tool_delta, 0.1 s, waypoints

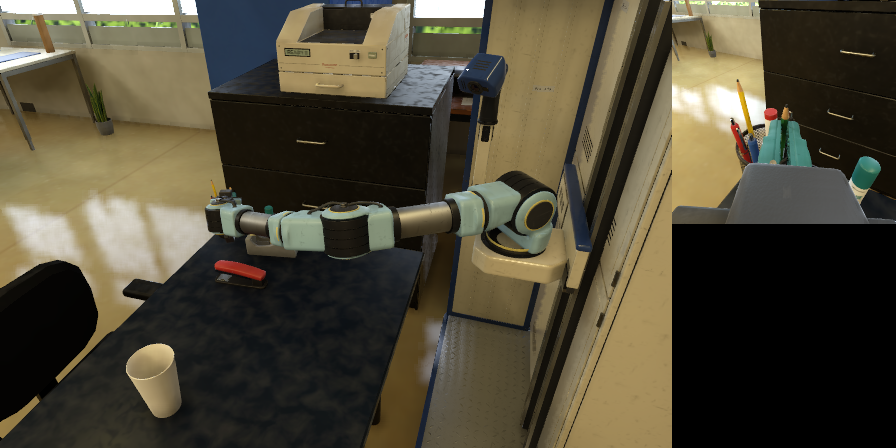R -337 633 1188, -13 26 95, 99 8 12, 6. Camera 783, -2 53 85, 100 4 0

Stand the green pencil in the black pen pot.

R500500500500500500513
